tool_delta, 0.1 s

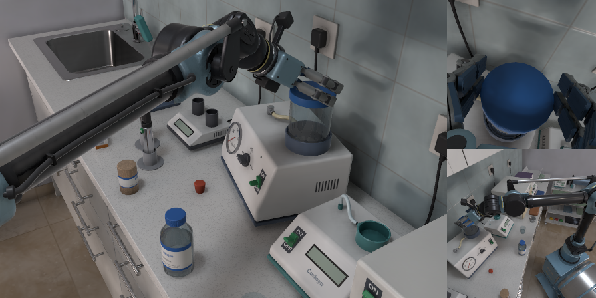R 187 410 876, 71 54 46, 55 -1 -84, 94. Camera 711, 0 54 84, 100 0 0

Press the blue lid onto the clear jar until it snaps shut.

R494500505500498501490
